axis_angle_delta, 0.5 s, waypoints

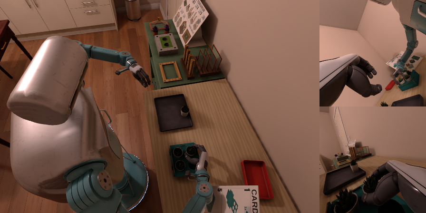R 470 -184 59, -16 80 -58, 95 29 15, 43, tips 16 16 124, 22 71 125, 4 77 126. L 392 204 203, 21 -79 -58, -15 56 -82, 30, tips 15 -25 124, 21 -69 126, 4 -69 125. Base. Camera 220 -385 917, 21 50 -84, 91 -42 -2

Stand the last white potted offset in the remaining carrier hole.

right position: 0.2 0.2 4.6; rotation: -0.18 0.06 -0.98 0.5; gripper: 5.8; thumb: 0.0 -0.6 0.0; index: 0.0 1.2 0.0; middle: 0.0 0.8 -0.1
left position: 0.0 0.0 0.0; gripper: 3.0; thumb: 0.0 0.0 0.0; index: 0.0 0.0 0.0; middle: 0.0 0.0 0.0
base: 0.0 0.0 0.0
